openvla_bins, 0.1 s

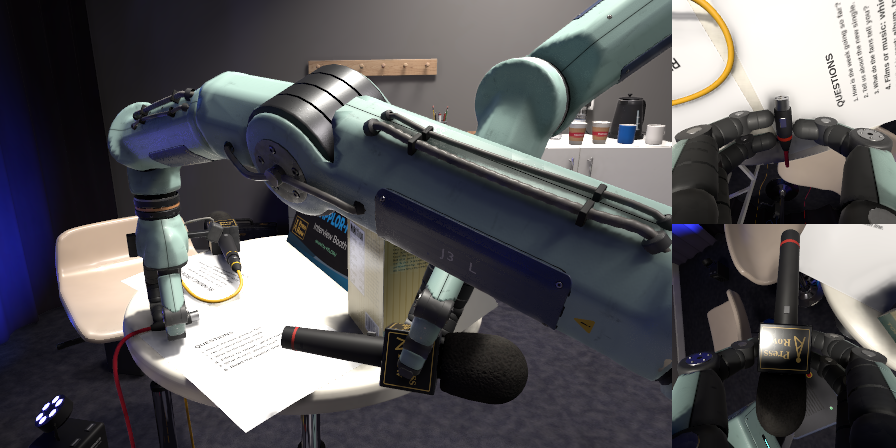R 84 130 528, -40 92 1, 24 9 97, 51, tips 0 -37 176, 15 37 178, -15 37 178. L -245 155 770, 1 95 30, 41 27 -87, 20, tips 0 22 159, 15 -21 160, -15 -21 160. Camera 1296, -2 -95 -31

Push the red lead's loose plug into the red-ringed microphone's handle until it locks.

128 128 128 128 128 128 61 128 128 128 128 128 128 128 128 128 128 128 128 128 128 128 34 128 128 128 128 128 128 128 129 128
